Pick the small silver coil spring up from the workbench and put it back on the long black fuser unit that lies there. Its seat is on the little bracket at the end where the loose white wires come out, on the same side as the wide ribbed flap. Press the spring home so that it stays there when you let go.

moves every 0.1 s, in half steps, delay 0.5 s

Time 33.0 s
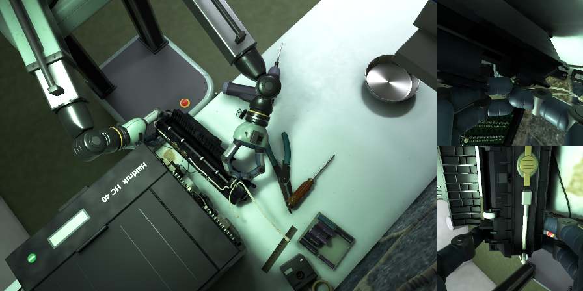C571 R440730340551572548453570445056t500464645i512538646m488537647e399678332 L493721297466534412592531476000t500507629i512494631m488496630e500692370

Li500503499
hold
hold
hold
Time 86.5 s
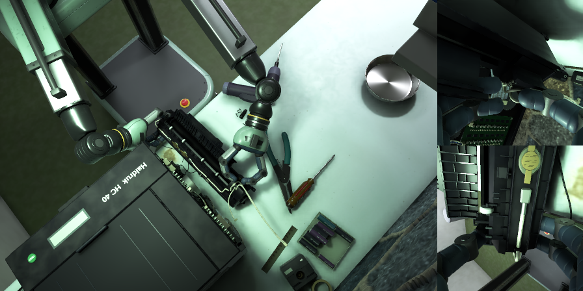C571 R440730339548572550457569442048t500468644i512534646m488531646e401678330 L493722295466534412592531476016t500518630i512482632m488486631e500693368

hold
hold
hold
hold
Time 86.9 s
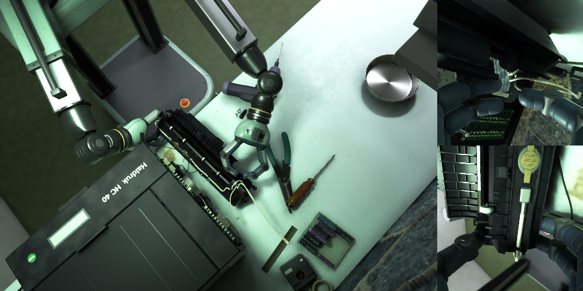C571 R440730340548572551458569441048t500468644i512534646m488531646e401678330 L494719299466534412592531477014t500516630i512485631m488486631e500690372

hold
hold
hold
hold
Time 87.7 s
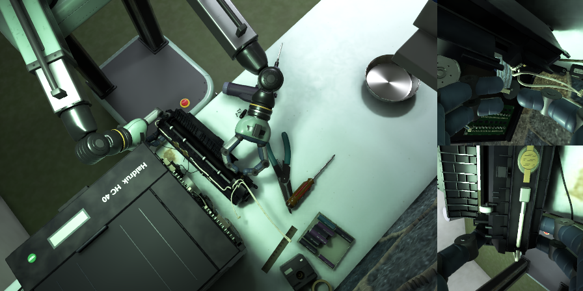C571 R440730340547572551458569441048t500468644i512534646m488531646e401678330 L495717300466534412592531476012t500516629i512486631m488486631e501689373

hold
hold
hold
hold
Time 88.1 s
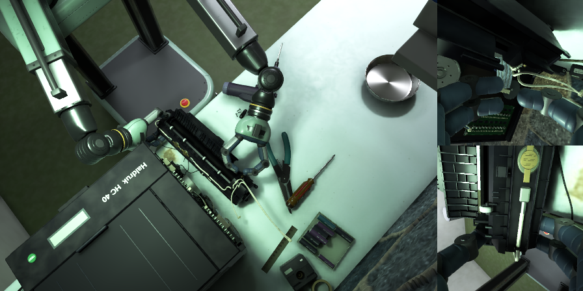C571 R440730340547572551458569441048t500468644i512534646m488531646e401678330 L495717300466534412592531476012t500516629i512486631m488486631e500689373

hold
hold
hold
hold
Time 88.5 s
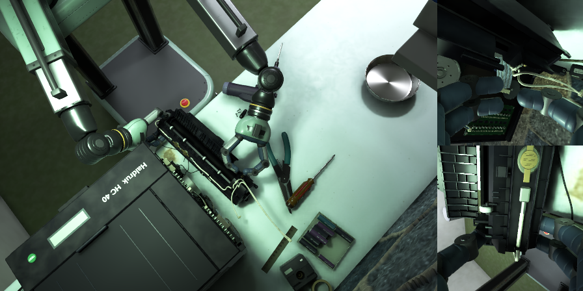C571 R440730340547572551458569441048t500468644i512534646m488531646e401678330 L495717300466534412592531476012t500516629i512486631m488486631e500689373

hold
hold
hold
hold
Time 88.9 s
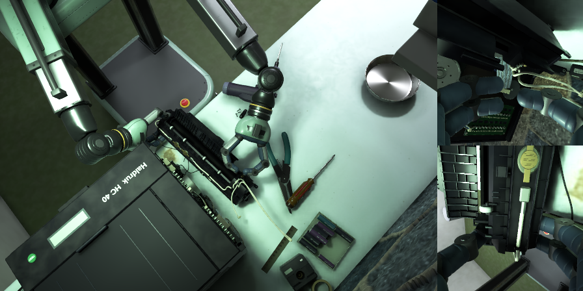C571 R440730340547572551458569441048t500468644i512534646m488531646e401678330 L495717300466534412592531476012t500516629i512486631m488486631e500689373

hold
hold
hold
L503494512
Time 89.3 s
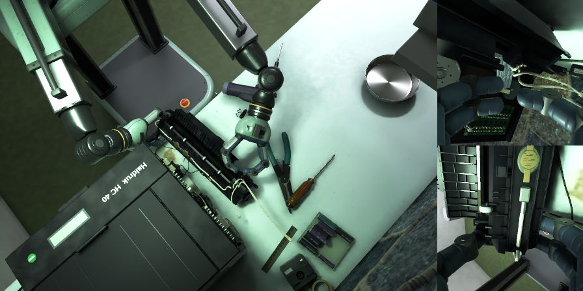C571 R440730340547572551458569441048t500468644i512534646m488531646e401678330 L495717300466534412592531476012t500516629i512486631m488486631e500689373

L507488521
L515478537
L518472549502502499500t500506500i500494499m500493500
R501496502499500503500 L517472561505508496500t500517501i500482500m500481500
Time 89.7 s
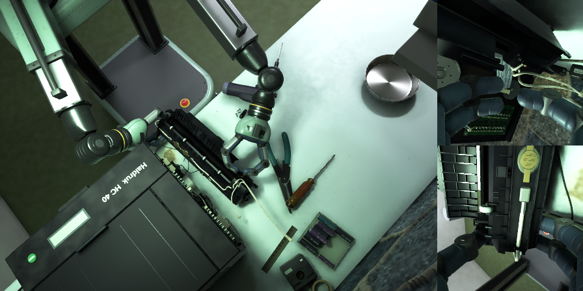C571 R440730340547572551458569441048t500468644i512534646m488531646e401678330 L495717300466534412592531476012t500516629i512486631m488486631e500689373

R503496503494500507500 L511474568510514493500t500520508i500471516m500471516
R507496506488500512500 L504480573517522488500t500530515i500468515m500468515
R509496511482500519500 L498484573522528486500t500534514i500465512m500465512
R513496514478500525500 L491490572526530484500t500535509i500470504m500470504
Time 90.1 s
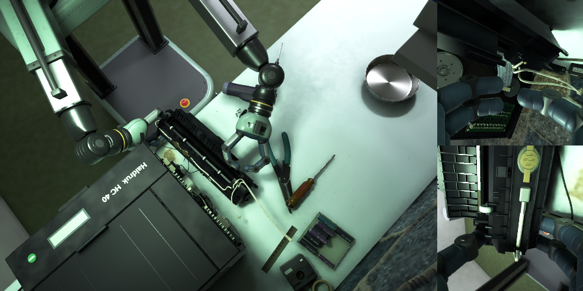C571 R440730340547572551458569441048t500468644i512534646m488531646e401678330 L495716303466534412592531476012t500516629i512486631m488486631e501688375

R516494515474500529500 L488498569527530483500
R516496517470502531500 L482504567529530482500t500516500i500486500m500487500
R516496517470502531500 L478512563532530483500m500494499
R516498517470502531500 L477516556532526483500
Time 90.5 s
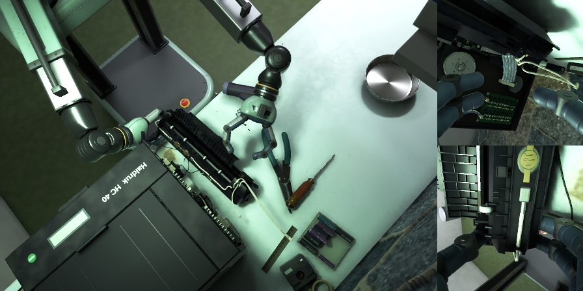C571 R441730340544576548456565438048t500468644i512534646m488531646e403676333 L497712314461541418591528471069t500541641i512455645m488455645e505680383

R516500515471500533500 L476518548531522486500m500498500
R516502517471500533500t500534486i500471492m500475493 L480514538525518488500
R516502515471502533500 L485510524518512492500
R516502515472502530500 L491506515
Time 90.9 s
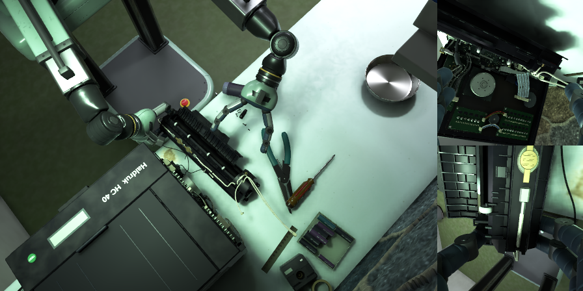C571 R443730342532588535447547430048t500468644i512534646m488531646e411670343 L495712326453556432588525460126t500573646i512428647m488429647e506672385

R515502513475502527500
R511502510480502520500
R507500506487502515500
R503500503
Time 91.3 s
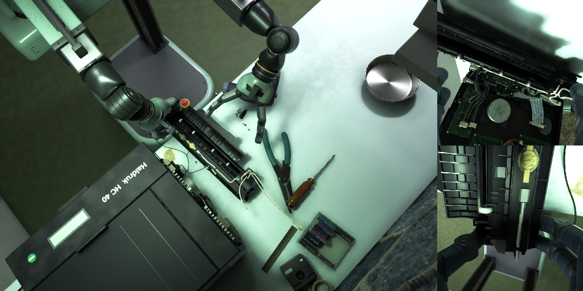C571 R445731344517596521441527424048t500468644i512534646m488531646e418667350 L492715333451569446585525454126t500575646i512426647m488426646e505669384

R501498502
hold
hold
hold
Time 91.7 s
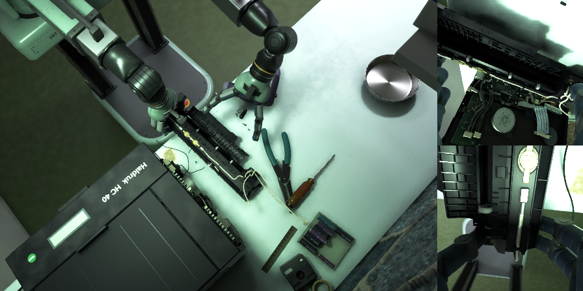C571 R447732346501600504438504422048t500468644i512533646m488531646e428666360 L490716335451572451584526453126t500575646i512426647m488426647e504668384

hold
R500496500501500502500
hold
hold
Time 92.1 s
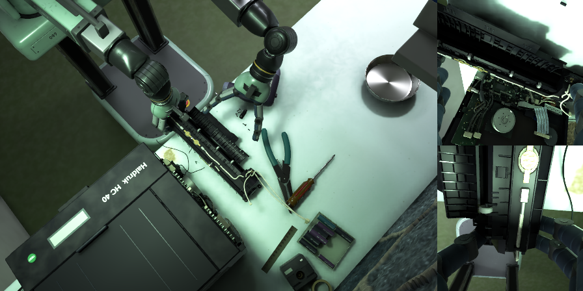C571 R447732346499600502438501422048t500468644i512534646m488531646e429666361 L490716335451572451584526453126t500575646i512426647m488426647e504668384

hold
hold
hold
hold
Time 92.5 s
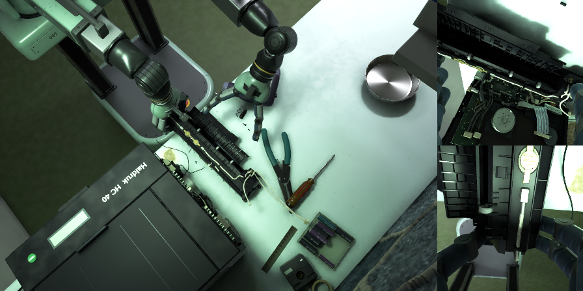C571 R447732346499600502438501422048t500468644i512534646m488531646e429666361 L491716335451572451584526453126t500575646i512426647m488426647e504668384

hold
R496496506501496502500
R492496510501494502500
R484498518501490502500 L494504501
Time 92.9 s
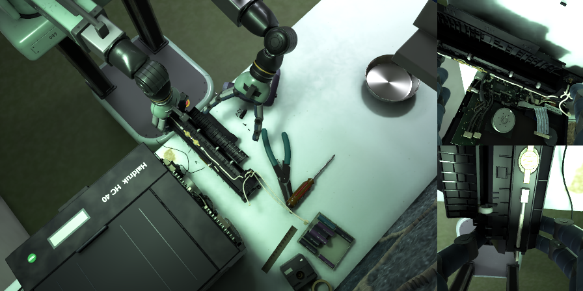C571 R447732346499600502437501422048t500468644i512534646m488531646e429666361 L490716335451572451584526453126t500575646i512426647m488426647e504668384

R479498523501488502500 L487508501
R478496525501486502500 L478514501
R478496525501486502500 L476518500
R482496523500488500500 L472522502
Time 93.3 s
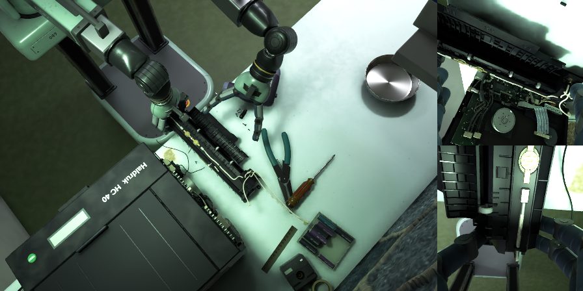C571 R447732347499600502438501422048t500468644i512534646m488531646e429666361 L491716335451572451584526453126t500575646i512426647m488426647e504668384

R485496520501488502500 L472522502
R489496514 L474520501500498500500
L478516501
L487510499
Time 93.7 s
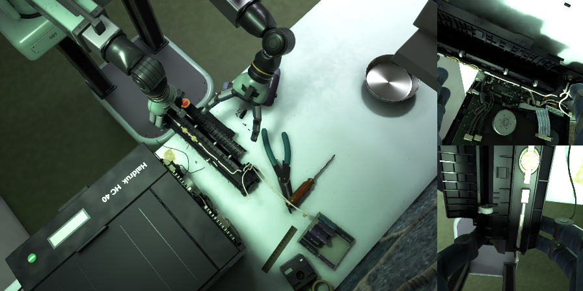C571 R444732349498600502441501419048t500468644i512534646m488531646e426666364 L489717335451572451584526453126t500575646i512426647m488426647e503670384

L492504501
hold
hold
hold
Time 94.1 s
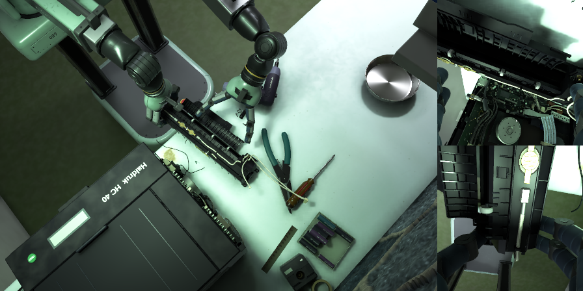C571 R442732353498600502446501416048t500468644i512534646m488531646e423666367 L484722335451572451585526453126t500575646i512426647m488426647e498673384

hold
L503502492
L504508485500502500500
L506512475
